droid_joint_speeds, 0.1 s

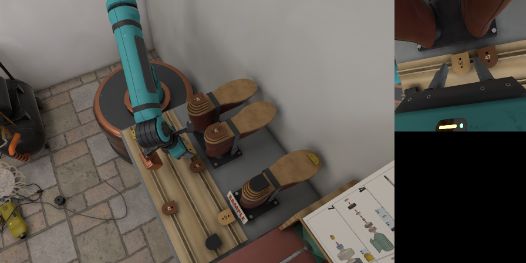R joints 22 1 117 28 71 65, 595 -108 816, 6 45 -89, 99 -14 0, 60. Camera 982 -348 1707, -40 31 -86, 61 79 0

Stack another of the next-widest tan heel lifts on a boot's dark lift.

[0.00, 0.00, 0.00, 0.00, 0.00, 0.00, 0.45]
